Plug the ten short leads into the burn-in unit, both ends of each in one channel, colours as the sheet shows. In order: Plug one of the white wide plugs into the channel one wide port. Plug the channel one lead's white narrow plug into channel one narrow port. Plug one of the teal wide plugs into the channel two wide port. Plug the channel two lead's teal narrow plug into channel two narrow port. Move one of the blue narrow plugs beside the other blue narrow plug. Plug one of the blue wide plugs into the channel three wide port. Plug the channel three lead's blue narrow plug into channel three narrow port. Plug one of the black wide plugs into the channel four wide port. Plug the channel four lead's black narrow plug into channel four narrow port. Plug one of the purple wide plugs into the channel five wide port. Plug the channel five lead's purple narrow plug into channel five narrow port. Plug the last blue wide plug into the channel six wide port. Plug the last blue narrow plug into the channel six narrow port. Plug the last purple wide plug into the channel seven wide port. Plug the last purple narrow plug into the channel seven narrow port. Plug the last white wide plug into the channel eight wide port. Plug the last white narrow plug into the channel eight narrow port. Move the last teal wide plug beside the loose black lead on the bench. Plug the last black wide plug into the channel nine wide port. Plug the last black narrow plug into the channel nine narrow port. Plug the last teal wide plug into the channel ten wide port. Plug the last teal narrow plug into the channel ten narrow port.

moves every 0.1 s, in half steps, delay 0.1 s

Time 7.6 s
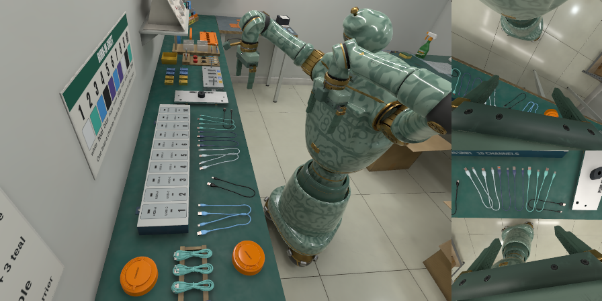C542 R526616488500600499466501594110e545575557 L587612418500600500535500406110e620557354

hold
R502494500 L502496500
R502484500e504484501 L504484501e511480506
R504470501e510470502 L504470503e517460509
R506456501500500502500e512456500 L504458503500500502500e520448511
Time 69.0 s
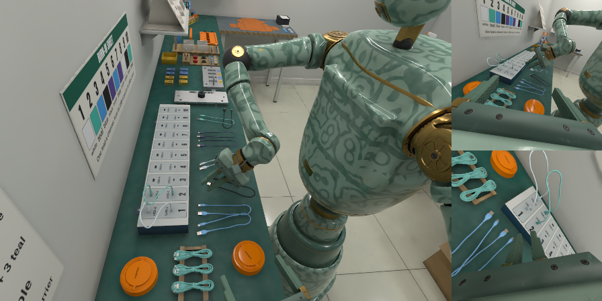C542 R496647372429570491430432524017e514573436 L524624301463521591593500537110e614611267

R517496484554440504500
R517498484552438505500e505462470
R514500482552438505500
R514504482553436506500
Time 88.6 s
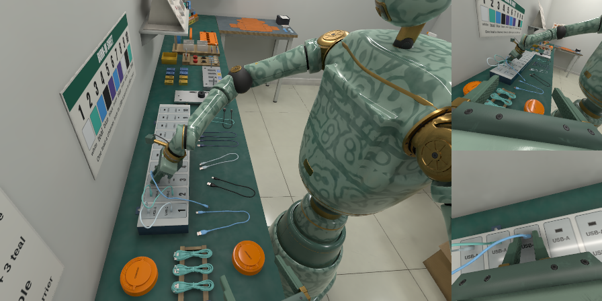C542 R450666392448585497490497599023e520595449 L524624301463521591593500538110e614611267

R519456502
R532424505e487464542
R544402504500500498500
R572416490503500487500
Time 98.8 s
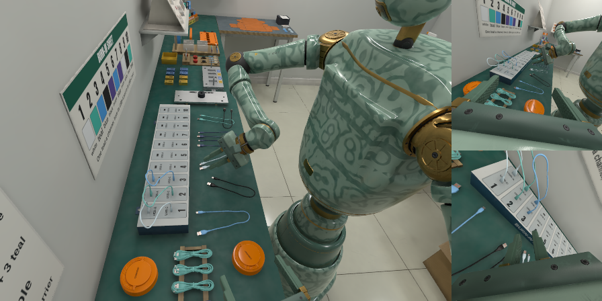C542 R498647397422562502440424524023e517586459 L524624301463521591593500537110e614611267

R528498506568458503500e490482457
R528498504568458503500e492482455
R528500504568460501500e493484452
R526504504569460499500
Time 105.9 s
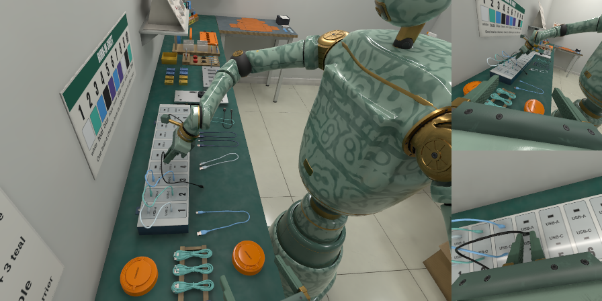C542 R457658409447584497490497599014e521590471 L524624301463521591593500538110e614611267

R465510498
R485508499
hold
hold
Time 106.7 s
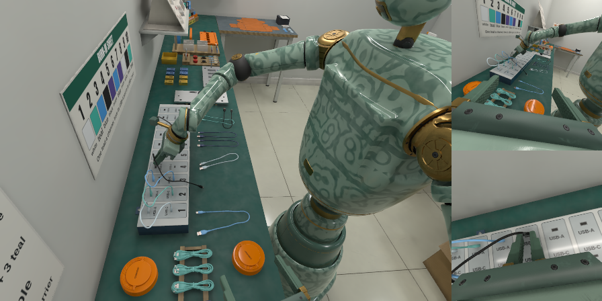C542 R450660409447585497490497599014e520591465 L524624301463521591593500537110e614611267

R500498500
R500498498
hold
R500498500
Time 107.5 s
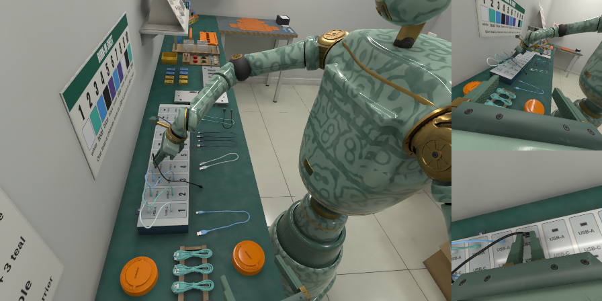C542 R450660408447585497490497599014e520591465 L524624301463521591593500537110e614611267

hold
hold
R502504502498498498500
R502510502496498499500
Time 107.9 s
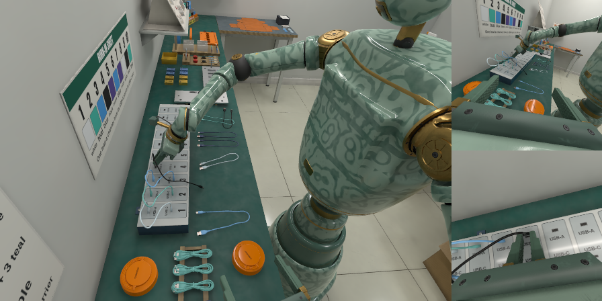C542 R450660408447585496490498599014e520591465 L524624301463521591593500537110e614611267

R502514502
R502514500
R502512500
R500512500
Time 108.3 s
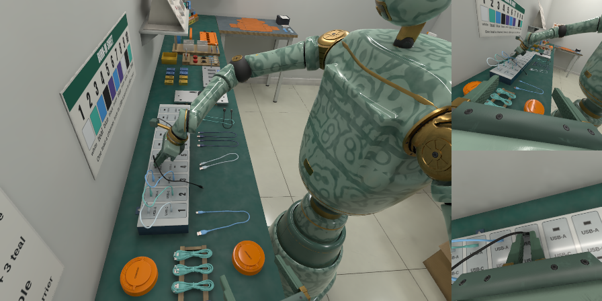C542 R450663408447585495489499599014e521592465 L524624301463521591593500537110e614611267

R500512500
hold
hold
R500510500
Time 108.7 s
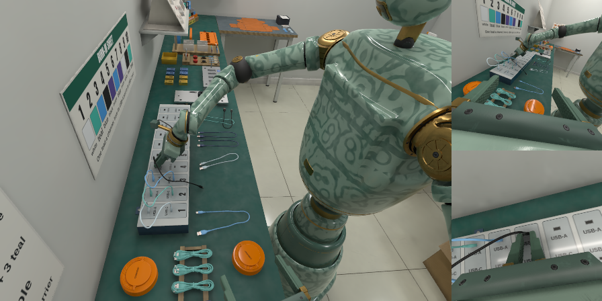C542 R450664408447584495489499599014e521593465 L524624301463521591593500537110e614611267

R500514500
R500518500
R500524500
R500526500
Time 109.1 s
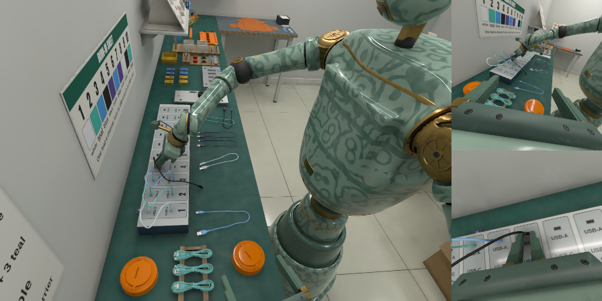C542 R450665408446584495489499599014e521593464 L524624301463521591593500537110e614611267

R500524500
R500526500
R500524500
R500514502
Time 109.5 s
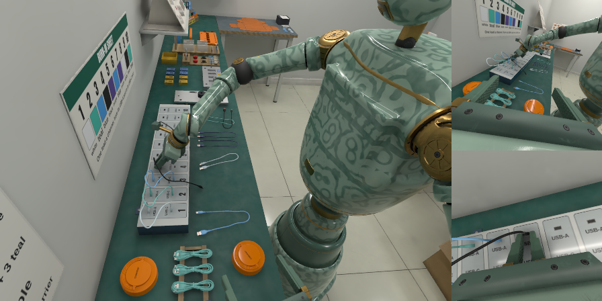C542 R450666408445583495490499599014e521594464 L524624301463521591593500537110e614611267

R500502502
R500500500
hold
hold
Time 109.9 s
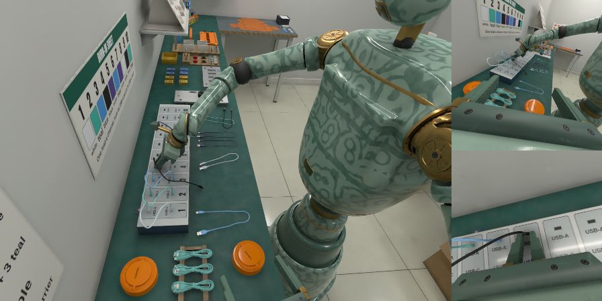C542 R450666408447585495489499599014e521594464 L524624301463521591593500538110e614611267

hold
R500500500500500500510
R500500500500500500509
hold
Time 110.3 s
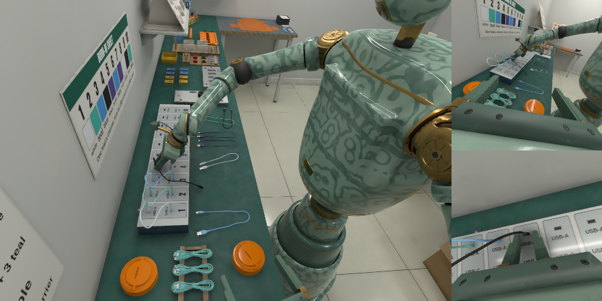C542 R450666408447585495489499599023e521594464 L524624301463521591593500537110e614611267

hold
R502496502
R509480502
R519456504
R530426505e495462540
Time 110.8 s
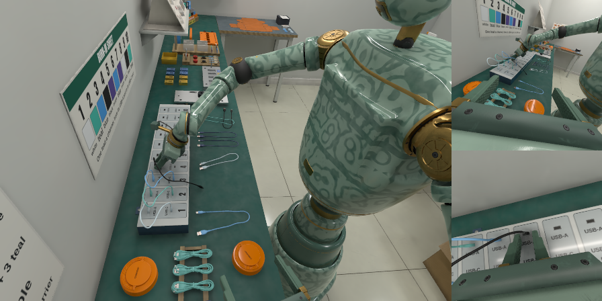C542 R451664409447585495489499599023e521593465 L524624301463521591593500537110e614611267

R542406503e494450545
R564416494506496492500
R588444480513492485500
R603486466519490475500
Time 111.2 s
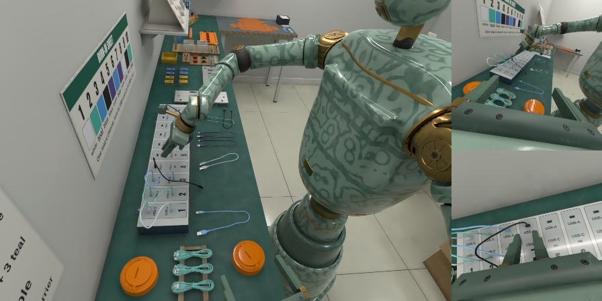C542 R462646408449586496488497599023e520583473 L524624301463521591593500537110e614611267

R610520459522488470500
R609546455522486468500
R601556457520486469500
R580564463517488474500
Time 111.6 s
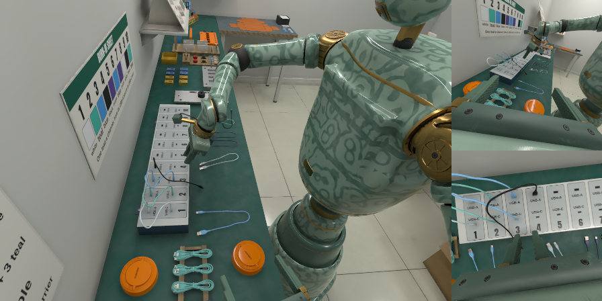C542 R484651399467594505477487597023e517585463 L524624301463521591593500537110e614611267

R553562473512490481500
R527552484506494488500
R506534492
R500518498
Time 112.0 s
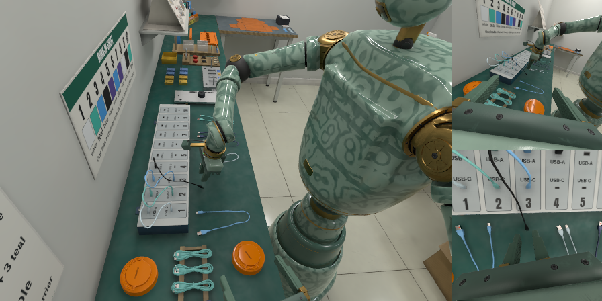C542 R493663394478597510470483594023e518590456 L524624301463521591593500537110e614611267

hold
hold
hold
hold
R495514505491490496496
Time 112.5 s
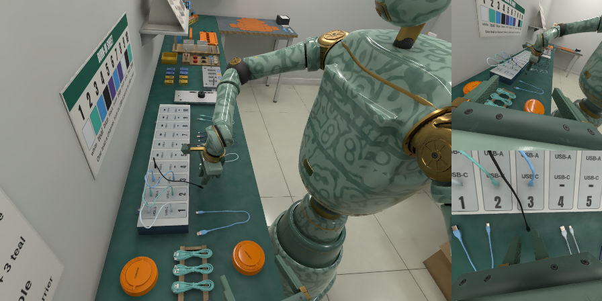C542 R493664394478597510470483594023e518591456 L524624301463521591593500537110e614611267

R490532510482482492500
R486548511482484494500
R487552505489490498500
R492544500496496499500
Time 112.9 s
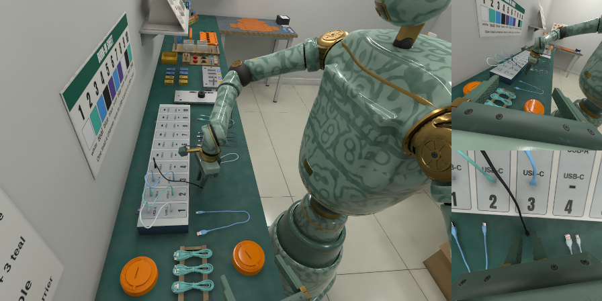C542 R490673396482598498460494591019e522597461 L524624301463521591593500538110e614611267

R495528497
R498512498
hold
hold
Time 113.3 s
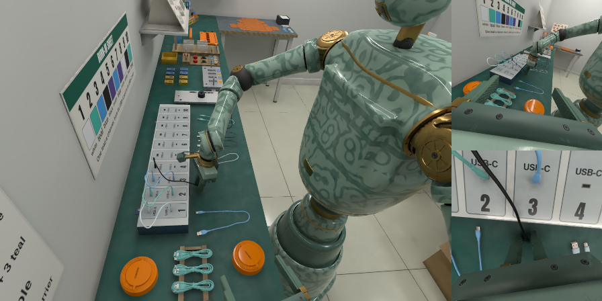C542 R490677395483598498460495591019e522599460 L524624301463521591593500537110e614611267

hold
R502500502
R503502503
hold
hold
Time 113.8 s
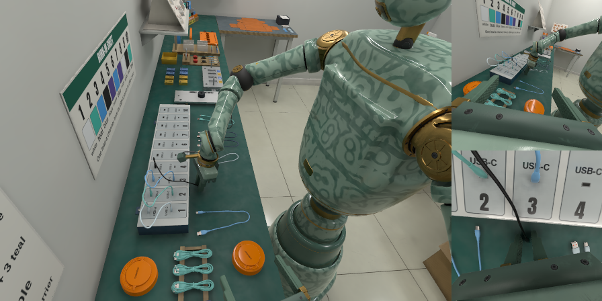C542 R490678396483598498460495591019e523599460 L524624301463521591593500537110e614611267

hold
R500500500500500500481
hold
hold
hold
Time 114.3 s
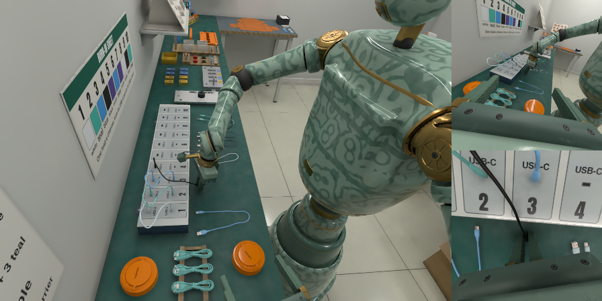C542 R490678396483598498460495591009e523599460 L524624301463521591593500537110e614611267

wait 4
R502500500
hold
hold
R503484503497502507500
R502468508495506515500e498482527
R495446515492510528500
R490430519490514537500
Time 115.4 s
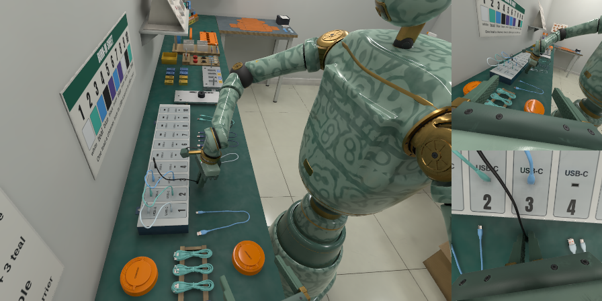C542 R490673396475597496463494593009e522597463 L524624301463521591593500537110e614611267

R483426522489516541500
R471430525488518546500
R456446531486518548500
R442460534484518549500
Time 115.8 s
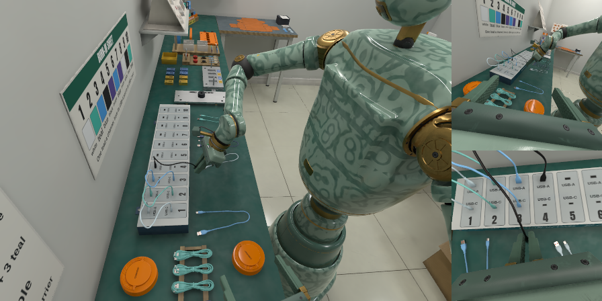C542 R484657402442581493478492597009e525595475 L524624301463521591593500537110e614611267

R428478535486516546500e516512525
R424492534487514542500e511514514
R430510526491510531500e509516502
R444522517492506520500e505516493
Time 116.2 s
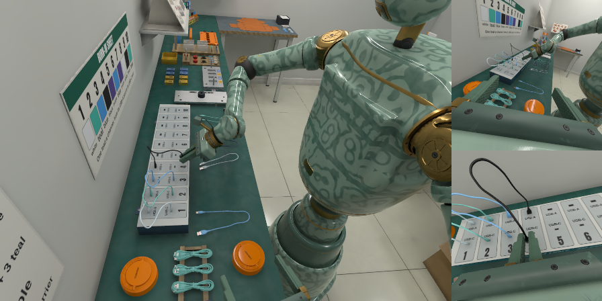C542 R471655408422562493488496599009e527596478 L524624301463521591593500538110e614611267

R467526508496504511500
R487524505
R496514501
hold
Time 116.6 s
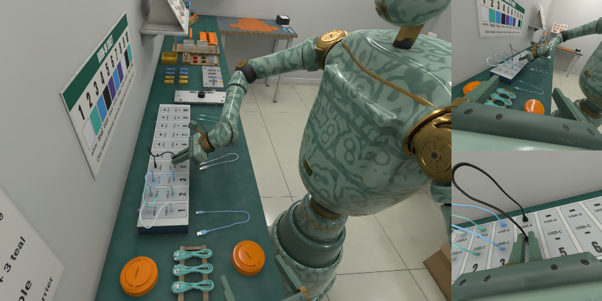C542 R465660410418556494491497600009e528600476 L524624301463521591593500538110e614611267

hold
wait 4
R500506500500498500500
R500512500500498502500
R500514502
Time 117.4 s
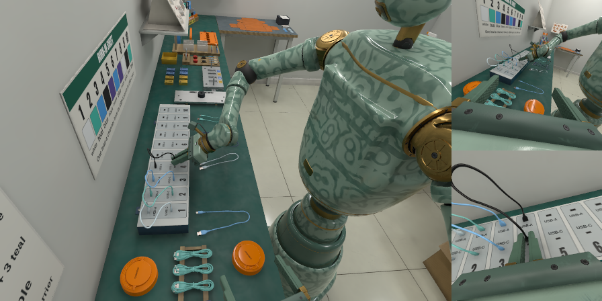C542 R465660410418557493490497599009e528600476 L524624301463521591593500537110e614611267

R500514502
R500514500
R500514500
hold
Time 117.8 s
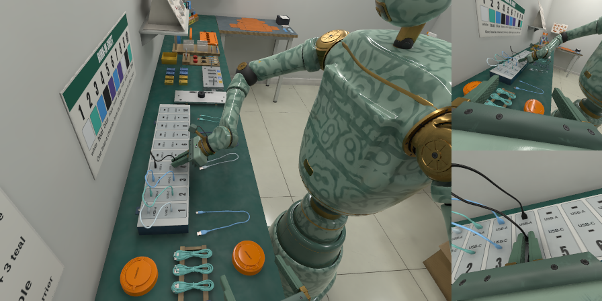C542 R465663410417555493490497599009e529602475 L524624301463521591593500537110e614611267

hold
hold
R500516502
R500520502
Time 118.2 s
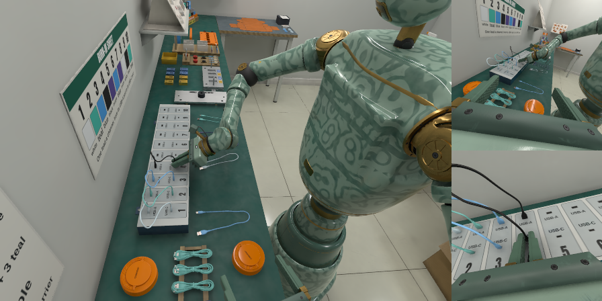C542 R465663410417555493490497599009e529602475 L524624301463521591593500537110e614611267

R500526500
R500528500
R500524500
R500520502
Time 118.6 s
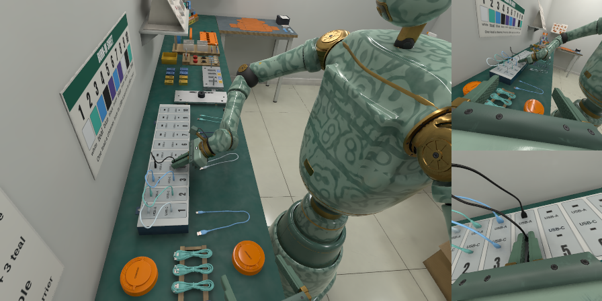C542 R465664410416554493490497599009e529603475 L524624301463521591593500537110e614611267

R500512502
R500504502e494490499
R500502500
hold
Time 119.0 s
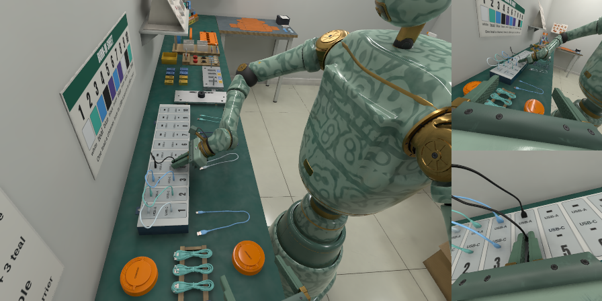C542 R464664410417555493490497599009e529602475 L524624301463521591593500538110e614611267

hold
R502500502500500500514
hold
R500500500
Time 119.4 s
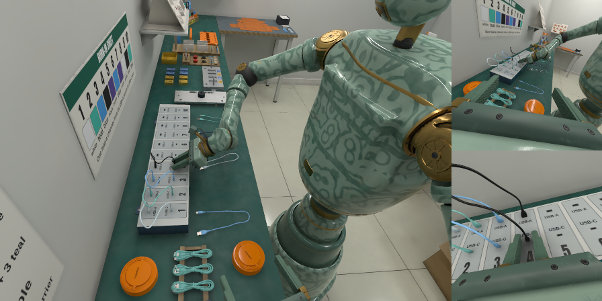C542 R465665410417556493490497599023e529602475 L524624301463521591593500538110e614611267

hold
R509492502502500500500
R526480506502498500500
R550464513510492498500
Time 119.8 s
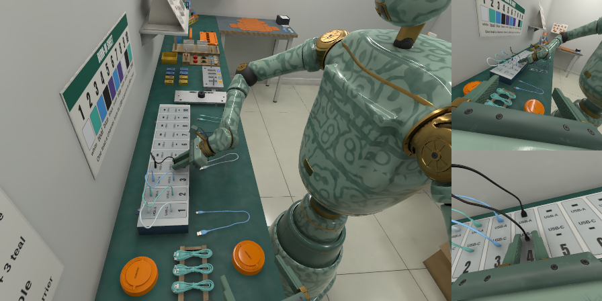C542 R467663410417556493489496599023e529601477 L524624300463521591593500537110e614611267

R575448522523484495500e507472548
R581444533539474493500e503456551
R570452539552464492500
R553464543558456495500
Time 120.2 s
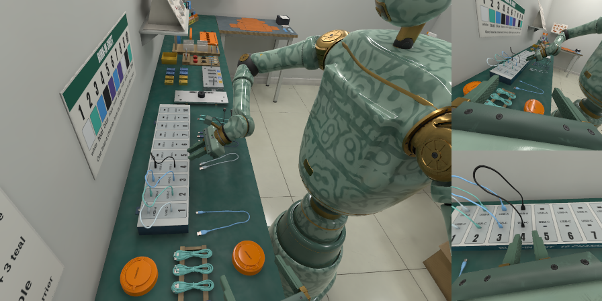C542 R481653415421561493475478594023e530596484 L524624301463521591593500537110e614611267

R539476544560452501500
R529484545561450505500e503454532
R522488544561450507500e502454528
R518490543561450509500e506458525
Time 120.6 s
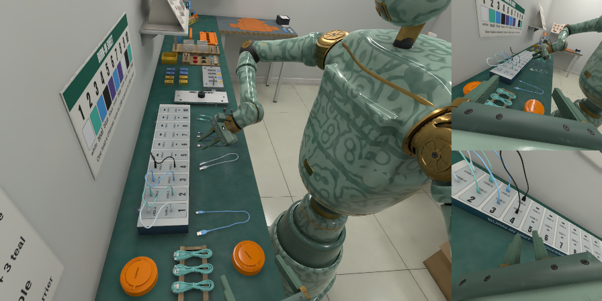C542 R489648425423564493445439557023e531584494 L524624301463521591593500537110e614611267

R516492544561450509500
R514494542561450509500
R512496542560452511500e519478530
R510496543560452511500e530492534
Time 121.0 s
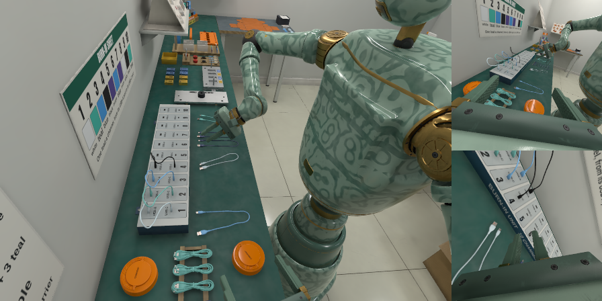C542 R492647434422562493438422504023e534577500 L524624301463521591593500537110e614611267

R510498543562452511500e535496537
R509498541562452512500e537498535
R509502541560452513500e541502534
R509508541562454511500e542506533
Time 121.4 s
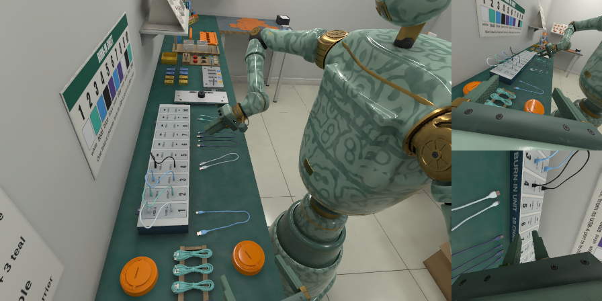C542 R494646441420560493449426456023e540577506 L524624301463521591593500537110e614611267

R509512539562454512500e537504528
R506516537562454512500e534506523
R506526537562454512500e533512519
R502540534562456512500e521516510
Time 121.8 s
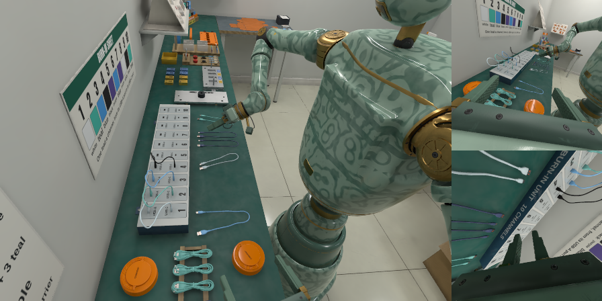C542 R496650450418557493479459411023e550578513 L524624301463521591593500537110e614611267

R499558531562458512500e505526497
R495572524554464510500e491530486
R491578516543472509500e483536477
R488566511528482506500e484536477
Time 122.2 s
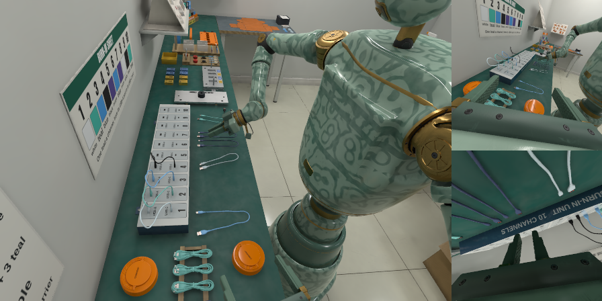C542 R494664456416554493506496400023e549584510 L524624301463521591593500538110e614611267

R491546504513492503500e492530483
R494524501e498518492
hold
hold
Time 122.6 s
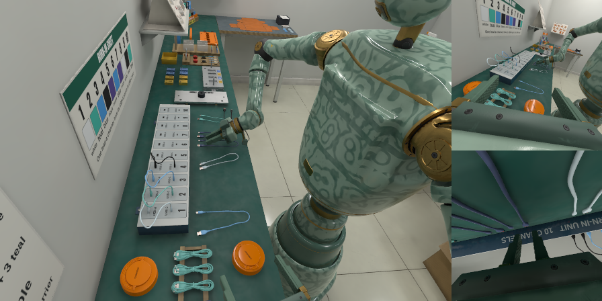C542 R493671456415553493510502401023e548589508 L524624301463521591593500537110e614611267

hold
R500500500
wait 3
R494508499
R485516499
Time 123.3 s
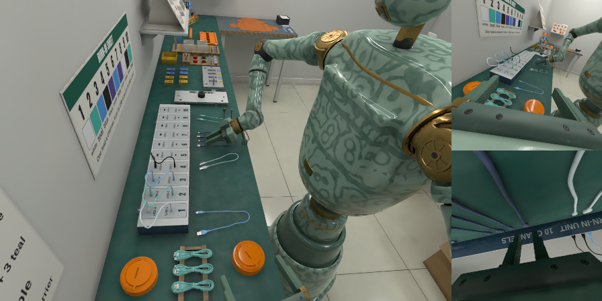C542 R493671456416553493510502400023e548589508 L524624301463521591593500537110e614611267

R481522498
R481524496502500500500
R485520499
R491512498
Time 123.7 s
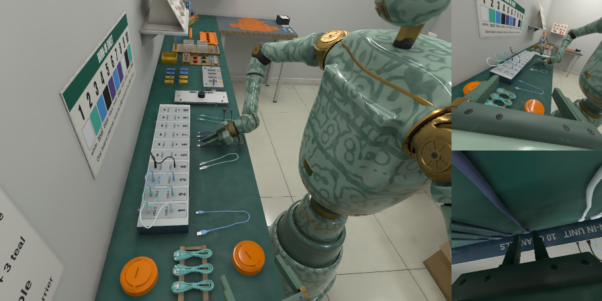C542 R489676456416553493510503401023e545592505 L524624301463521591593500538110e614611267

hold
R500502500
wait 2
R500502500500500500477
hold
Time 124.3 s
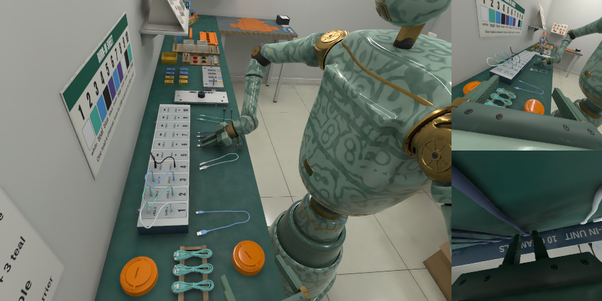C542 R488677456415553493510503401023e545592504 L524624301463521591593500537110e614611267

hold
hold
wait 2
R500478500
R500454500498502498500
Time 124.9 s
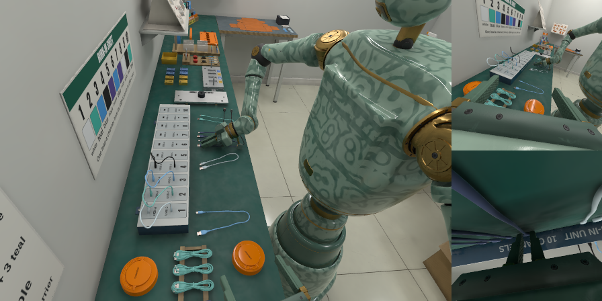C542 R488677456415553493510503401014e545591505 L524624301463521591593500538110e614611267

R500426500480514492500
R502410500462528486500
R502408500449540483500e526448535
R502416500445546482500
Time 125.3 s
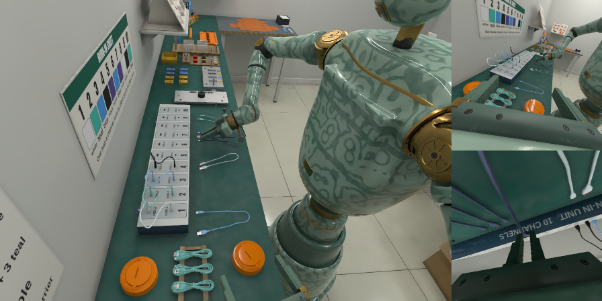C542 R488663456418557494499489401014e549584510 L524624301463521591593500537110e614611267

R502424500445550482500
R504428501445552482500
R502432502445554484500
R502436500445554484500
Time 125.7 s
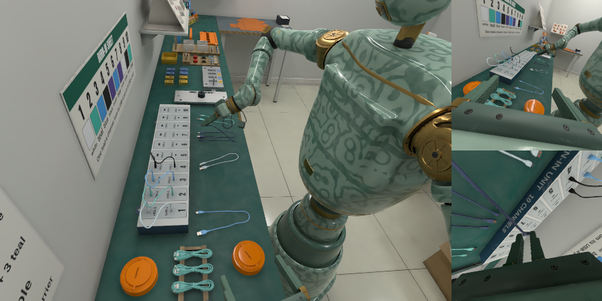C542 R489645456425566498458450424014e555575516 L524624301463521591593500537110e614611267

R500440498447556485500
R500442500447558485500
R500444498447558485500
R498448498449560485500
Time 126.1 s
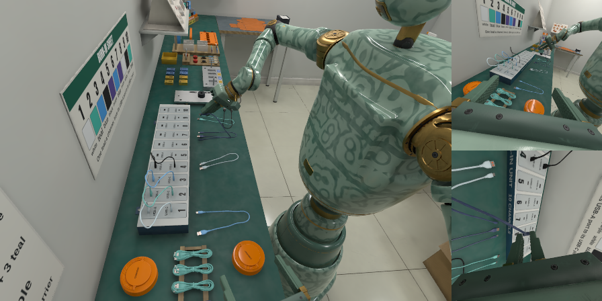C542 R489633455431573501430434471014e556571518 L524624301463521591593500537110e614611267

R498450498451562484500
R497452497452562486500
R501454494452564488500e487480495
R502456491454564488500
